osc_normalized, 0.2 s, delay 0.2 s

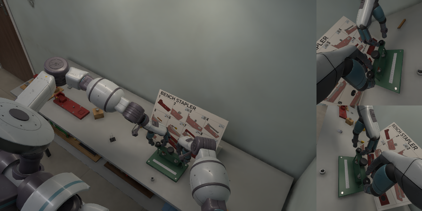R 668 -332 126, -1 0 -100, 59 81 -1, 32, tips 22 32 154, 34 84 155, 9 84 155. L 668 -169 115, 1 1 -100, -65 76 0, 33, tips 22 -32 153, 34 -84 155, 9 -85 155. Base. Camera -37 -653 1250, 58 40 -71, 58 -82 1

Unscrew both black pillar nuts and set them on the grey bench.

[-0.001, 0.001, -0.011, -0.004, 0.001, -0.399, 0.46, 0.000, 0.000, 0.000, 0.000, 0.000, 0.000, 0.000, 0.000, 0.000, 0.007, -0.001, 0.000, -0.001, -0.001, -0.348, 0.45, 0.000, 0.000, 0.000, 0.000, 0.000, 0.000, 0.000, 0.000, 0.000, 0.000, 0.000, 0.000]
